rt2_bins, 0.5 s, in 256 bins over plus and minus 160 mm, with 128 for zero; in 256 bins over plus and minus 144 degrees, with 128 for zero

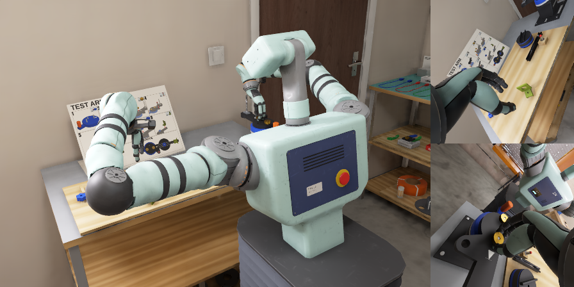R 540 -214 157, 1 -1 -100, -98 21 -1, 17, tips 10 25 104, 19 56 105, 3 53 105. L 341 360 229, 0 -1 -100, -91 42 0, 32, tips 12 -17 105, 20 -62 106, 6 -62 105. Base. Camera -638 628 692, 80 -43 -41, -49 -87 -5

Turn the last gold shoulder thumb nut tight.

0 127 127 128 128 128 72 246 129 126 129 128 129 129 128 129 128 128 127 128 128 128 128 151 128 128 128 128 128 128 128 128 128 128 128 128
